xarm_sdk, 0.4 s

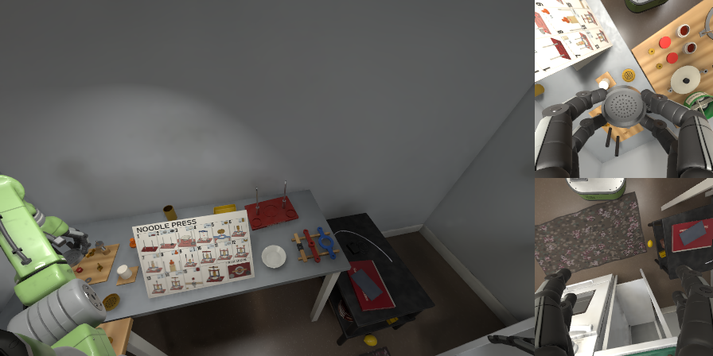R 205 -560 263, 0 0 -100, 100 1 0, 126, tips 18 -74 147, 18 74 147, -18 74 147, -18 -74 147. L 392 592 333, 0 0 -100, -94 33 0, 39, tips 19 27 146, 18 -28 146, -18 -29 146, -18 28 146. Base. Head 3 40. Camera 116 9 891, 76 4 -64, 5 -100 0
right.set_servo_cartesian([205.1, -559.6, 262.8, -179.9, 0.2, 90.5])
right.set_gripper_position(850)
right.move_thumb(18.4, -73.8, 146.7)
right.move_index(18.4, 73.7, 146.7)
right.move_middle(-18.4, 73.7, 146.7)
right.move_ring(-18.4, -73.7, 146.7)
left.set_servo_cartesian([392.2, 591.6, 333.2, -179.7, 0.0, -109.3])
left.set_gripper_position(266)
left.move_thumb(18.6, 27.5, 146.1)
left.move_index(18.4, -27.9, 146.2)
left.move_middle(-18.4, -28.7, 146.3)
left.move_ring(-18.4, 28.3, 146.3)
base.move(0.0, 0.0, 0.0)
head.move(3.1, 40.1)

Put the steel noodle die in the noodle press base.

right.set_servo_cartesian([206.2, -558.8, 263.0, -179.9, 0.1, 90.5])
right.move_middle(-18.4, 73.6, 146.7)
right.move_ring(-18.4, -73.6, 146.7)
left.set_servo_cartesian([393.0, 591.9, 333.7, -179.8, 0.1, -109.3])
left.set_gripper_position(167)
left.move_thumb(17.3, 9.4, 140.0)
left.move_index(20.4, -2.0, 137.3)
left.move_middle(-16.4, -2.5, 137.3)
left.move_ring(-16.4, 1.3, 137.3)
base.move(68.1, -88.0, -9.8)
